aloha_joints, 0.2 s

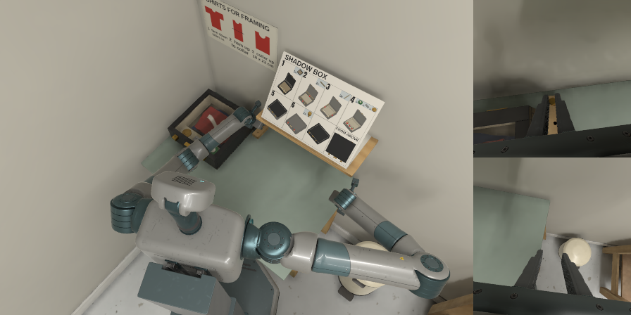R joints 94 93 -122 137 -133 67 -100, 392 -498 160, 31 -15 -94, -42 -91 1, 42. L joints 50 -1 -47 56 27 -61 13, 826 -49 73, 51 -25 -82, -44 -90 0, 13. Torso joints 825. Base. Camera -207 -286 1565, 46 19 -87, 23 -97 -9
[0.880, -0.009, -0.817, 0.985, 0.467, -1.069, 0.232, 0.11, 1.648, 1.630, -2.138, 2.394, -2.314, 1.169, -1.748, 0.33, 0.825, 0.000, 0.000, 0.000]

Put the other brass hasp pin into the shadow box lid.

[0.837, 0.056, -0.836, 1.156, 0.462, -1.147, 0.290, 0.00, 1.647, 1.629, -2.139, 2.396, -2.316, 1.170, -1.746, 0.33, 0.826, 0.000, 0.000, 0.000]
